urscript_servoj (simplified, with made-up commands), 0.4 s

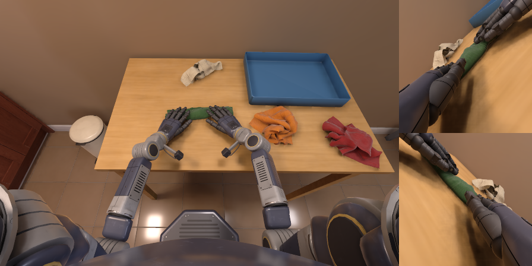R joints 7 1 -10 81 47 -36 -57, 515 -89 830, 33 20 -92, 78 49 39, 30, tips 56 104 74, 27 144 96, 5 153 102, -17 145 97, -40 123 85. L joints -39 -4 29 86 32 -27 -34, 503 90 834, 35 -16 -92, -84 37 -39, 29, tips 55 -104 74, 26 -143 98, 4 -153 102, -18 -145 97, -40 -123 85. Torso joints 677. Base. Head 0 60. Camera 98 0 1522, 50 0 -87, 0 -100 0
right: servoj([0.1267, 0.0209, -0.1676, 1.4190, 0.8200, -0.6257, -0.9943])
right: rq_move(176)
right: set_thumb([0.056, 0.104, 0.074])
right: set_index([0.027, 0.144, 0.096])
right: set_middle([0.005, 0.153, 0.102])
right: set_ring([-0.017, 0.145, 0.097])
right: set_little([-0.040, 0.123, 0.085])
left: servoj([-0.6720, -0.0730, 0.5098, 1.5047, 0.5506, -0.4652, -0.5982])
left: rq_move(177)
left: set_thumb([0.055, -0.104, 0.074])
left: set_index([0.026, -0.143, 0.098])
left: set_middle([0.004, -0.153, 0.102])
left: set_ring([-0.018, -0.145, 0.097])
left: set_little([-0.040, -0.123, 0.085])
set_torso([0.677])
set_base([0.000, 0.000, 0.0000])
set_head([0.0000, 1.0449])

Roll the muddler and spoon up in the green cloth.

right: servoj([0.1252, 0.0263, -0.1690, 1.4044, 0.8145, -0.6242, -0.9916])
right: rq_move(177)
right: set_thumb([0.055, 0.104, 0.075])
right: set_index([0.027, 0.145, 0.093])
right: set_middle([0.005, 0.152, 0.103])
left: servoj([-0.6716, -0.0696, 0.5109, 1.4940, 0.5520, -0.4663, -0.6054])
left: rq_move(178)
left: set_thumb([0.056, -0.103, 0.074])
left: set_index([0.028, -0.145, 0.094])
left: set_middle([0.004, -0.154, 0.102])
left: set_ring([-0.018, -0.144, 0.098])
left: set_little([-0.039, -0.122, 0.086])
set_base([0.000, 0.000, 0.0001])
